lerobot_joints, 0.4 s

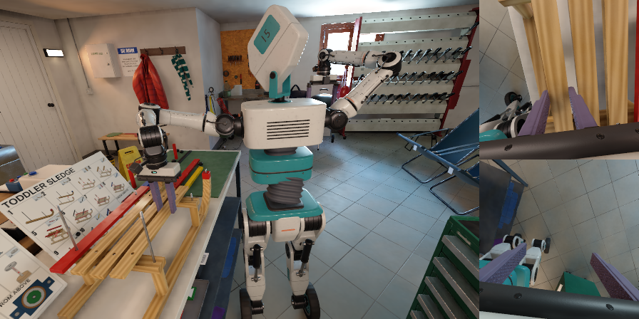R joints -2 131 33 110 -41 97 -143, 320 -300 366, 0 0 -100, 0 -100 0, 128. L joints 153 76 25 115 -102 -88 -34, -225 463 160, 1 0 -100, 25 97 0, 37. Torso joints 388. Base. Camera -864 254 602, 91 -7 -40, -9 -99 -4
{"right_j1.pos": -2.4, "right_j2.pos": 131.0, "right_j3.pos": 32.8, "right_j4.pos": 110.5, "right_j5.pos": -41.3, "right_j6.pos": 97.0, "right_j7.pos": -143.0, "right_grip.pos": 100, "left_j1.pos": 153.2, "left_j2.pos": 76.5, "left_j3.pos": 24.6, "left_j4.pos": 115.5, "left_j5.pos": -102.4, "left_j6.pos": -87.7, "left_j7.pos": -34.0, "left_grip.pos": 29, "t1.pos": 388.3, "forward.pos": 0.0, "left.pos": 0.0, "turn_left.pos": 0.0}

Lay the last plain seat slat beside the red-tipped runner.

{"right_j1.pos": -2.3, "right_j2.pos": 131.1, "right_j3.pos": 32.9, "right_j4.pos": 110.2, "right_j5.pos": -41.2, "right_j6.pos": 97.1, "right_j7.pos": -143.1, "right_grip.pos": 100, "left_j1.pos": 149.4, "left_j2.pos": 78.0, "left_j3.pos": 28.1, "left_j4.pos": 115.8, "left_j5.pos": -100.8, "left_j6.pos": -88.5, "left_j7.pos": -34.4, "left_grip.pos": 21, "t1.pos": 387.1, "forward.pos": -0.2, "left.pos": 0.0, "turn_left.pos": 0.0}
